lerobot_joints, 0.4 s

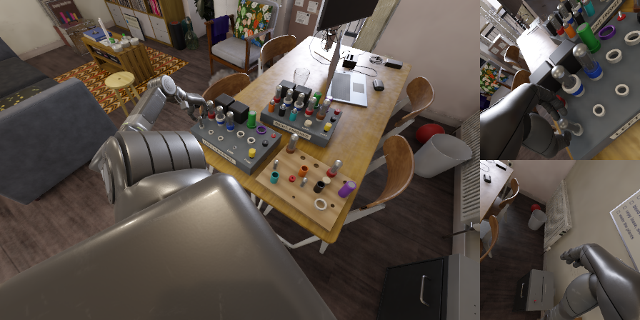R joints 114 38 -75 77 -102 94 -143, 553 -227 1336, 0 0 -100, 100 0 0, 96, tips 15 -12 123, 21 106 124, 4 106 125, -13 107 122, -28 104 102. L joints -28 46 54 76 73 -63 -42, 223 709 869, 2 3 -100, -98 -17 -3, 24, tips 15 -27 123, 24 -66 125, 6 -66 125, -10 -42 57, -21 -41 52. Torso joints 370. Base. Head 58 54. Camera 30 64 1452, 31 49 -82, 85 -53 0
{"right_j1.pos": 114.0, "right_j2.pos": 38.0, "right_j3.pos": -75.1, "right_j4.pos": 76.6, "right_j5.pos": -101.8, "right_j6.pos": 94.0, "right_j7.pos": -143.2, "right_grip.pos": 100, "right_thumb_x.pos": 14.9, "right_thumb_y.pos": -12.0, "right_thumb_z.pos": 123.1, "right_index_x.pos": 21.1, "right_index_y.pos": 105.6, "right_index_z.pos": 124.2, "right_middle_x.pos": 3.9, "right_middle_y.pos": 106.3, "right_middle_z.pos": 125.3, "right_ring_x.pos": -12.5, "right_ring_y.pos": 106.7, "right_ring_z.pos": 121.6, "right_little_x.pos": -28.1, "right_little_y.pos": 104.4, "right_little_z.pos": 102.2, "left_j1.pos": -28.4, "left_j2.pos": 45.6, "left_j3.pos": 54.2, "left_j4.pos": 75.7, "left_j5.pos": 73.0, "left_j6.pos": -63.1, "left_j7.pos": -42.2, "left_grip.pos": 25, "left_thumb_x.pos": 14.6, "left_thumb_y.pos": -27.2, "left_thumb_z.pos": 123.1, "left_index_x.pos": 24.1, "left_index_y.pos": -66.4, "left_index_z.pos": 124.9, "left_middle_x.pos": 5.8, "left_middle_y.pos": -66.5, "left_middle_z.pos": 124.5, "left_ring_x.pos": -9.9, "left_ring_y.pos": -42.1, "left_ring_z.pos": 57.4, "left_little_x.pos": -21.4, "left_little_y.pos": -40.5, "left_little_z.pos": 52.2, "t1.pos": 369.9, "forward.pos": 0.0, "left.pos": 0.0, "turn_left.pos": 0.0, "pan.pos": 57.8, "tilt.pos": 54.4}

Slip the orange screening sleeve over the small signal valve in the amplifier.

{"right_j1.pos": 113.9, "right_j2.pos": 38.0, "right_j3.pos": -75.1, "right_j4.pos": 76.6, "right_j5.pos": -101.8, "right_j6.pos": 94.0, "right_j7.pos": -143.2, "right_grip.pos": 100, "right_thumb_x.pos": 14.9, "right_thumb_y.pos": -12.0, "right_thumb_z.pos": 123.1, "right_index_x.pos": 21.1, "right_index_y.pos": 105.6, "right_index_z.pos": 124.3, "right_middle_x.pos": 3.9, "right_middle_y.pos": 106.3, "right_middle_z.pos": 125.3, "right_ring_x.pos": -12.6, "right_ring_y.pos": 106.7, "right_ring_z.pos": 121.6, "right_little_x.pos": -28.2, "right_little_y.pos": 104.3, "right_little_z.pos": 102.2, "left_j1.pos": -32.4, "left_j2.pos": 47.3, "left_j3.pos": 58.7, "left_j4.pos": 89.5, "left_j5.pos": 70.9, "left_j6.pos": -69.7, "left_j7.pos": -29.3, "left_grip.pos": 43, "left_thumb_x.pos": 14.6, "left_thumb_y.pos": -18.5, "left_thumb_z.pos": 124.3, "left_index_x.pos": 23.8, "left_index_y.pos": -75.3, "left_index_z.pos": 125.9, "left_middle_x.pos": 5.8, "left_middle_y.pos": -75.6, "left_middle_z.pos": 125.5, "left_ring_x.pos": -9.9, "left_ring_y.pos": -40.7, "left_ring_z.pos": 62.3, "left_little_x.pos": -21.5, "left_little_y.pos": -39.1, "left_little_z.pos": 56.6, "t1.pos": 370.0, "forward.pos": 0.0, "left.pos": 0.0, "turn_left.pos": 0.0, "pan.pos": 57.7, "tilt.pos": 54.4}
